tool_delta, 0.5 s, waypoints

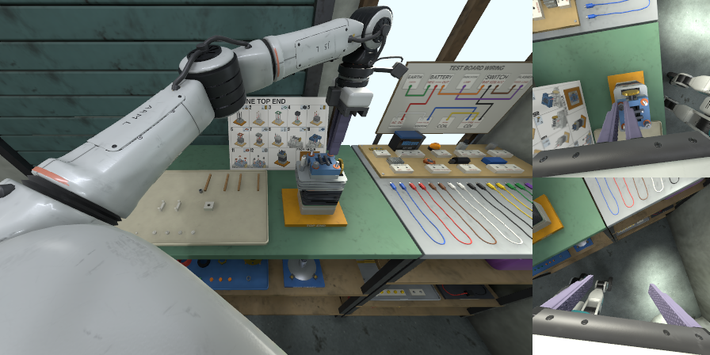R 438 207 25, 0 100 0, 83 0 -56, 128. L 188 274 429, 0 100 0, 0 0 -100, 12. Base. Head 34 42. Camera 506, 0 67 74, 100 0 0

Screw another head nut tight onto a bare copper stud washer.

R501500500 L500500500500500623488 B499500500
